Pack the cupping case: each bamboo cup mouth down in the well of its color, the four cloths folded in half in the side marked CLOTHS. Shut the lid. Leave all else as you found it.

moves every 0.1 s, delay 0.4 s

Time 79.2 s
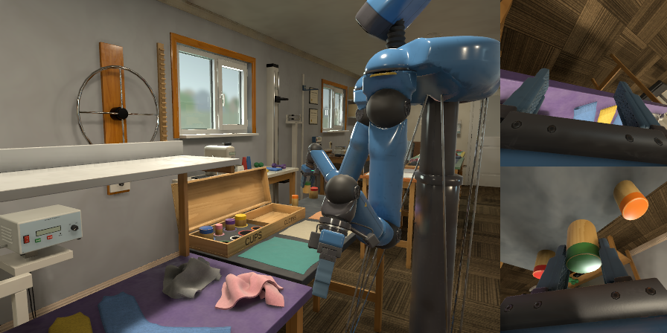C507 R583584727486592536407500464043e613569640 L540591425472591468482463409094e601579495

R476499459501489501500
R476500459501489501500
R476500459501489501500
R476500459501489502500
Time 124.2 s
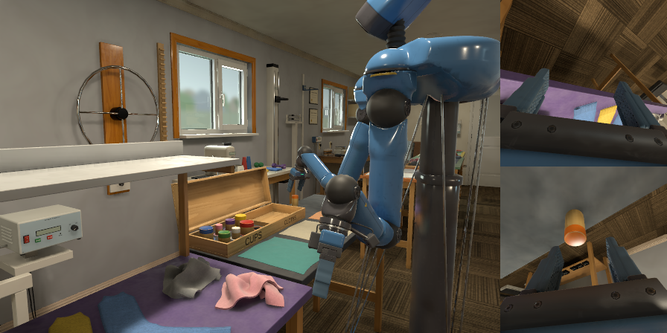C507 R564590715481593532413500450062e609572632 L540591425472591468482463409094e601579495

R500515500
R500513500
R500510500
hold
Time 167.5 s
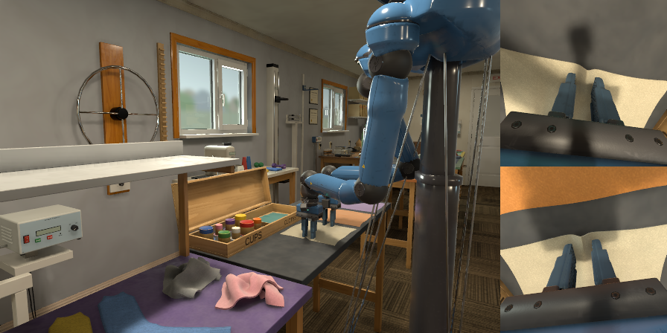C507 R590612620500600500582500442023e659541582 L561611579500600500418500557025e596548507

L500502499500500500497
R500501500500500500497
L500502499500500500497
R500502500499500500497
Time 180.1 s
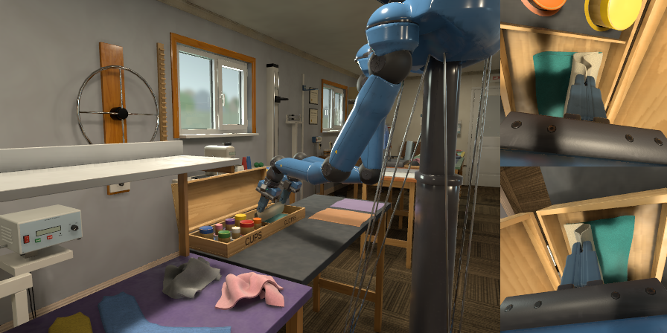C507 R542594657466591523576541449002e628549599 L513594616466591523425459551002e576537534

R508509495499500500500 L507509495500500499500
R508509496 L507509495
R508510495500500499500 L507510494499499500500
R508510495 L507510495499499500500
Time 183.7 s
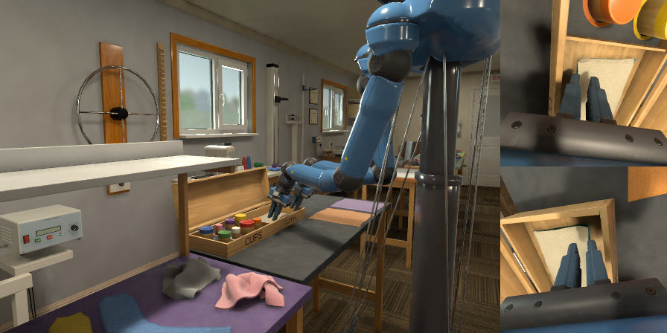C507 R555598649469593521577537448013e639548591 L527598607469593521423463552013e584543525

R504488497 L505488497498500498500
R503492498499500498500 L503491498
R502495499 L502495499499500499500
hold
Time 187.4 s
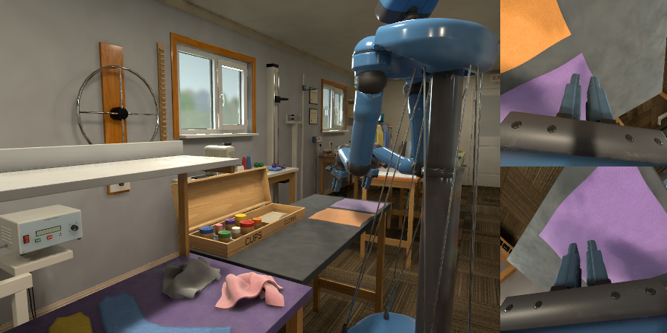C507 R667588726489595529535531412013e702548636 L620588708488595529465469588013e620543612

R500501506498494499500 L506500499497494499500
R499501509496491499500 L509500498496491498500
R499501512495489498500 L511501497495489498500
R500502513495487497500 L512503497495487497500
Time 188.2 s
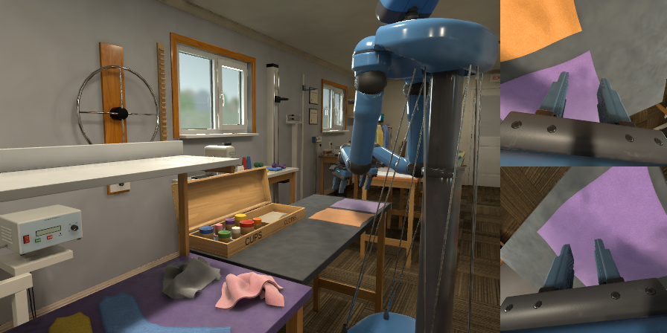C507 R666589730487597522547525416039e699549644 L623589707487597522453475584043e621541615

R504511511495486494500 L518510494495486494500
R504513511495487495500 L518513494495487494500
R504516509496489495500 L518517493496490495500
R504518506497492495500 L516519492497492496500
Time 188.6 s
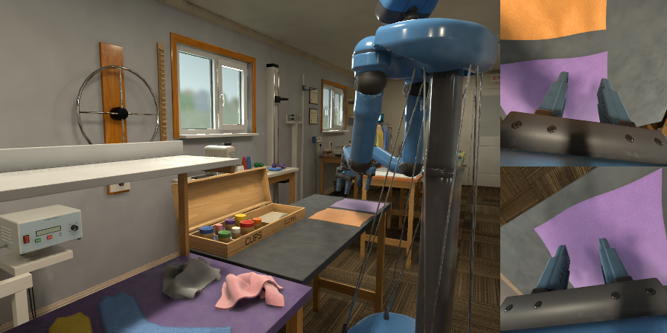C507 R666591736489599512566516426043e695549654 L629591705489599512434484574043e623539619

R504517501498496497500 L513518493497496497500
R504515499499499498500 L510515494498499497500
R505515497 L507515495
R505515496 L504515496
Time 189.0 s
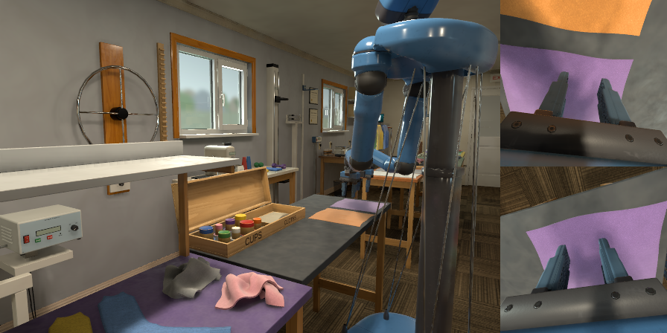C507 R668597741496600503580505440043e693548663 L637597702496600503421495561043e625538622

R504514496 L503514498
R502511498500500499500 L502512499
R501508499 L501508499
R500505500500500500500 L500505500
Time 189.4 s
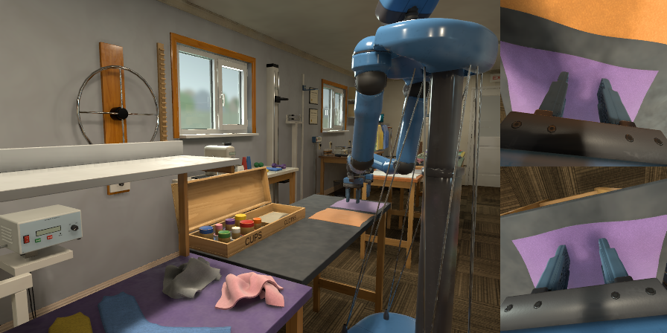C507 R670605741500600500582500443043e693548663 L642605699500600500418500557043e626538622

R500504500 L500504500
R500504500 L500503500
R500504500 L500503500
R500503500 L500503500
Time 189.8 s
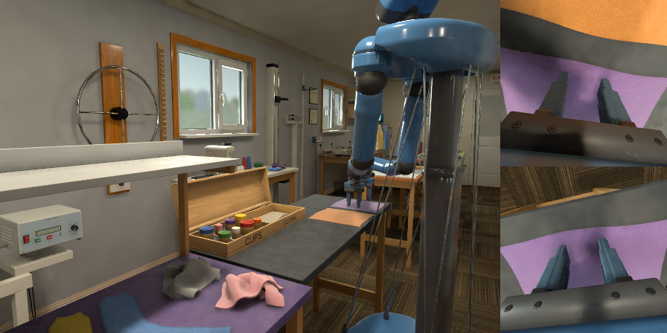C507 R671609740501600500582500443043e693549663 L643610699500600500418500557043e626537622

L500502500
R500501500
hold
hold
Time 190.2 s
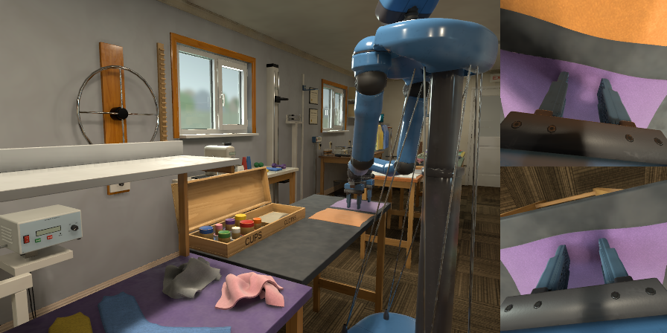C507 R671611740500600500582500443043e693549663 L643611699500600500418500557043e627537622

R500501500500500500497 L500502500500500500497
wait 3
R500501500499500500497 L499502500500500500497
hold
R500501500500500500497 L500502500500500500497
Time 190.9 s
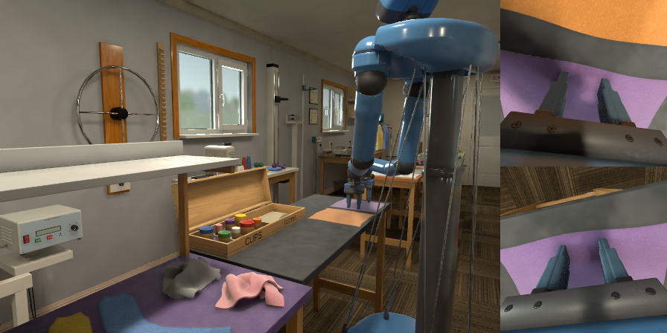C507 R671612740500600501582500443043e693548663 L643612699500600500418500558043e627537622

hold
R500501500500500500497 L500502500500500500497
hold
R500501500500500500497 L500502500500500500497
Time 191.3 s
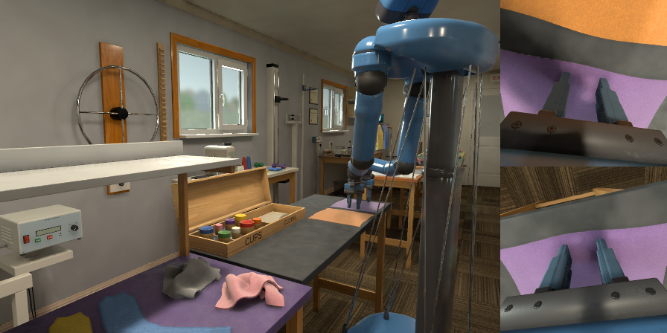C507 R671612740500600500582500443035e693548663 L643612699500600500418500558036e627537623

hold
R500501500500500500497 L499502500500500500497
hold
R500501500499500500497 L500502499500500500497
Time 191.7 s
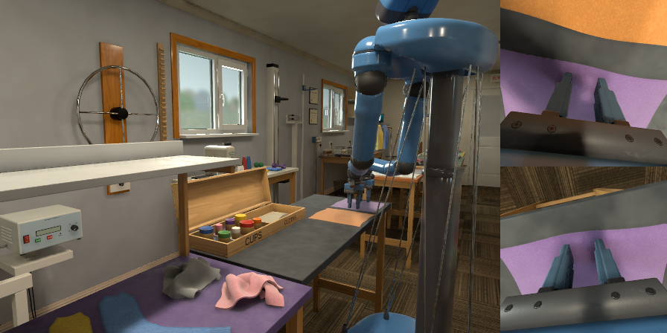C507 R671612740500600500582500443033e693548663 L643612699500600500418500558034e627537623

hold
R500501500500500500497 L500502499500500500497
hold
R500501500500500500497 L500502499500500500497
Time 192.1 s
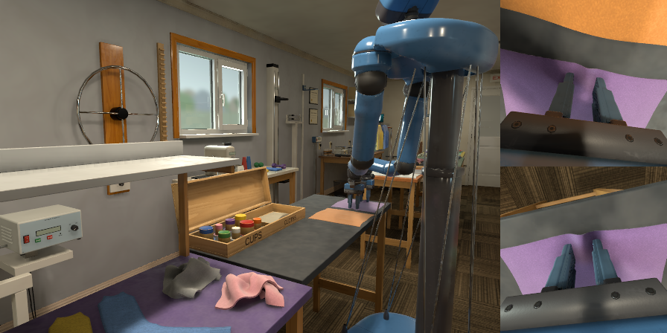C507 R671612740500600501582500443028e693549663 L643612699500600500418500558029e627537623

hold
R500501500500500500497 L499502499500500500497
hold
R500501500500500500497 L500502499499500500497
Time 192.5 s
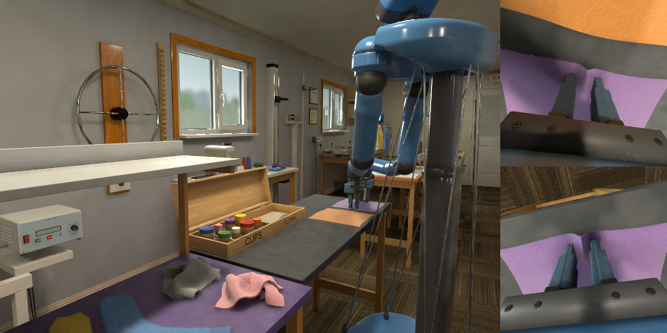C507 R671612740501600500582500443022e693549663 L643611699500600500418500558024e627537622

hold
R500501500500500500497 L500502499500500500497
hold
R501501500500500500497 L499502499500500500497
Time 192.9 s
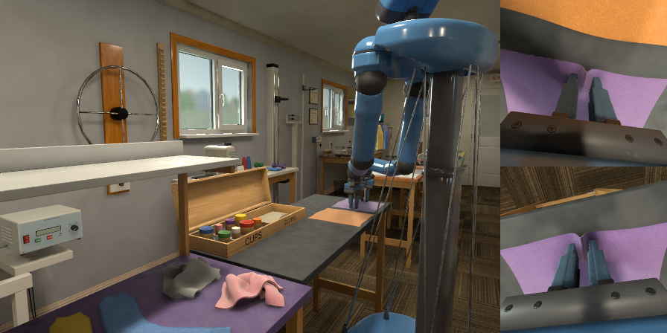C507 R671612740501600500582500443015e693549663 L643611699500600501418500557018e627537622

hold
R500501501500500500497 L499502499499500500497
hold
L499502499499500500497
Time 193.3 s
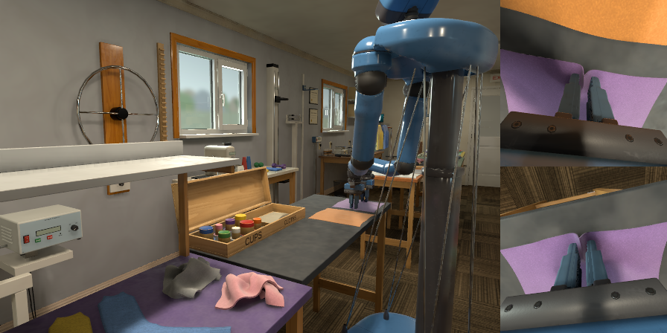C507 R671612740501600501582500443013e693549663 L643611699500600501418500557015e626537622

hold
L500502498500500500497
hold
hold
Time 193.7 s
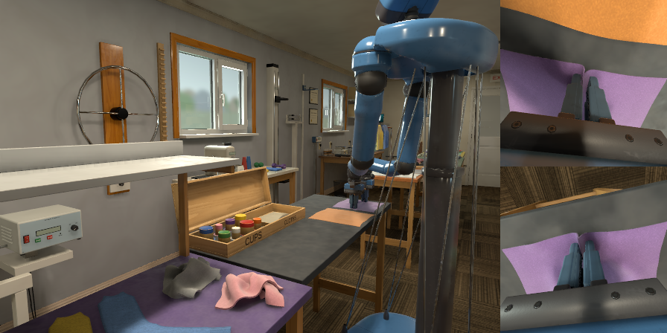C507 R671612740500600500582500443008e693549663 L643611699500600500418500557011e626537622

L499502498
hold
hold
hold
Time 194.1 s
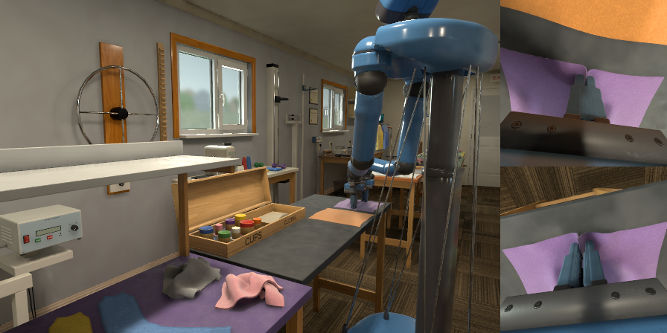C507 R671612740500600500582500443008e693549663 L643611699500600501418500557003e626537622

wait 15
R500501501500501500497 L499502498499500500497
hold
R501501501500500500500
R501501501500500500497
hold
hold
hold
hold
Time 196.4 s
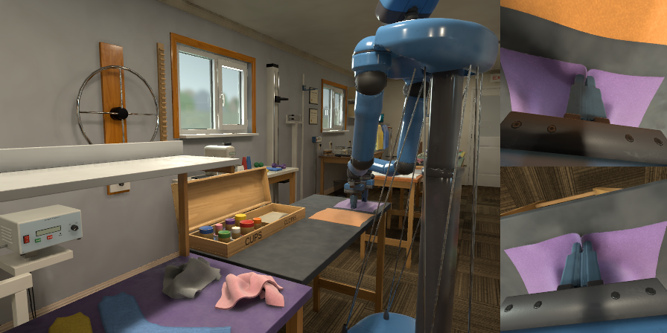C507 R671612740500600500582500443003e693548663 L643611699501600501418500557003e626537622

R501499501 L499500498
R501497501 L499498498
R501493501 L499494498
R501489501 L499490498
R501487501 L499488498
R500486501 L499487498
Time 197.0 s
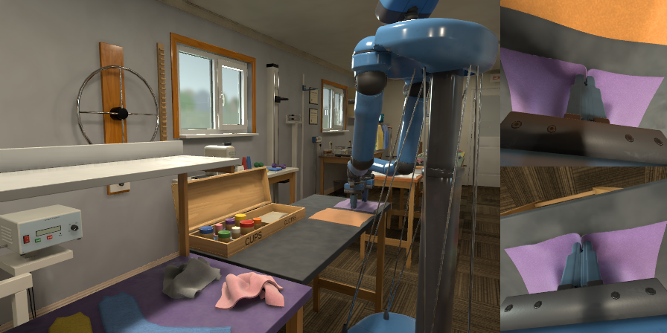C507 R671611740500600499582500442002e693549663 L643611699501600501418500557002e626537622

R500485501 L499487498
R500484502 L499486498
R500482502 L499484498
R500481501 L499482499
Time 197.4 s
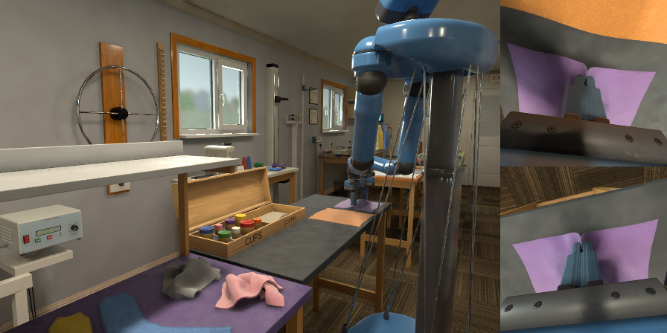C507 R671606740500600500582500442002e693549663 L643606699501600501418500557002e626538621

R499480501 L498481498
R499479502 L498480498
R499478502 L498480498
R498479501501499500500 L497480499
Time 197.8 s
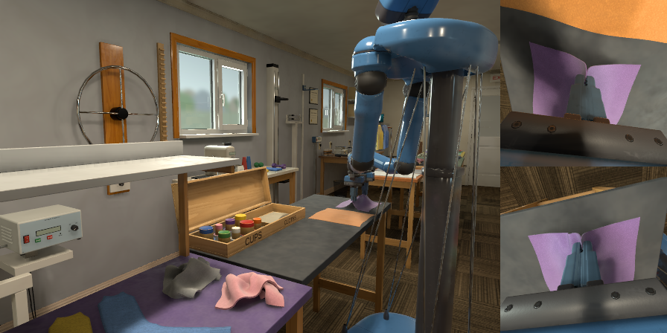C507 R671600740500600500582500442002e693548663 L643600699501600501418500557002e626538620

R496479500 L495480498499499501500
R494478500501500501500 L493479496500499502500
R490478497502500502500 L488479494501500503500
R485478494503500503500 L483479491502500504500
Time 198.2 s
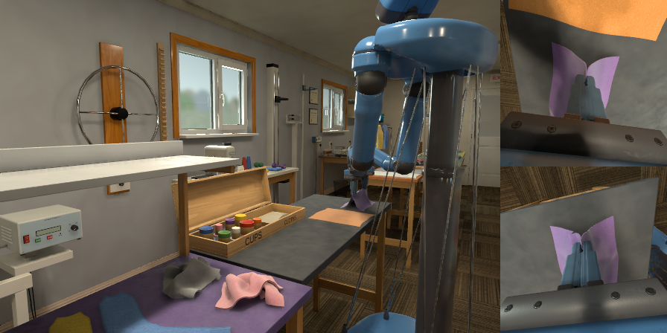C507 R670591740500600500582500443002e692548664 L642591699501600501418500557002e626538620

R479479490503500504500 L478481487502500505500
R475482485504500505500 L474483483502500506500
R472486480504500505500 L471486478502499505500
R470489477503500504500 L470490474502499505500
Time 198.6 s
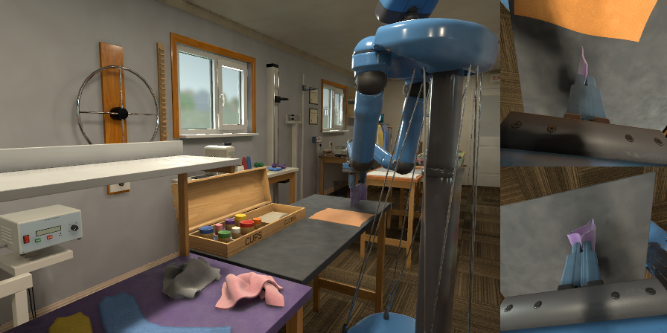C507 R667582739497600502582503443002e692548665 L638582698498600503418497557002e625539619

R471491475503500503500 L470493473502500505500
R471492474503500503500 L470494472501500504500
R471494473502500503500 L471495471501500503500
R472495473502500503500 L471496471501499503500
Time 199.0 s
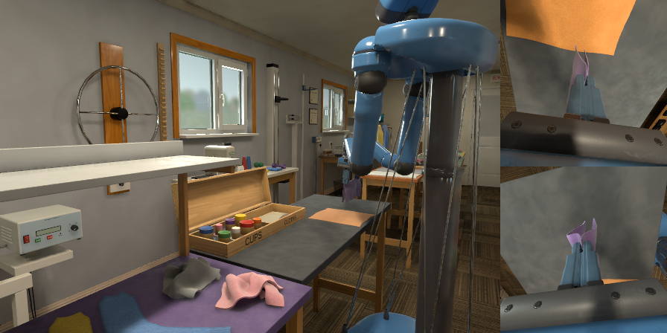C507 R655575731491599506582511444002e692549661 L627575690492599507418489556002e622542612

R473495472502500503500 L471497470501499503500
R473495472502500503500 L471497470501500503500
R473496472 L472497470500500503500
R472497472501500502500 L472497470500500503500
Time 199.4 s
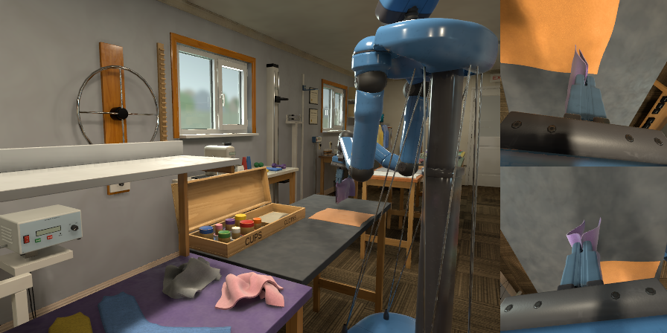C507 R641573718486599510582517445002e693549655 L613572676487599511418483555002e618547597

R472497472502500503500 L471497470500500503500
R473497472 L471498470501499503500
R473497472501500502500 L471498471501499503500
R472497472501500502500 L471497471500500503500
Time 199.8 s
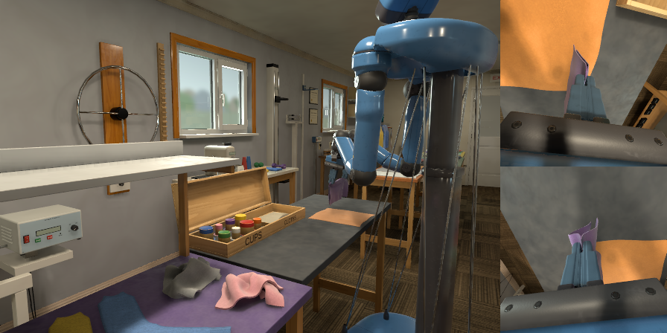C507 R630571707484598511581520445002e694549653 L602571665484598512419480555002e617549588

R472497472502501502500 L471497471500500503500
R472496472 L471498470
R473497472501500502500 L471498470500500502500
R474497472 L472498470501500502500
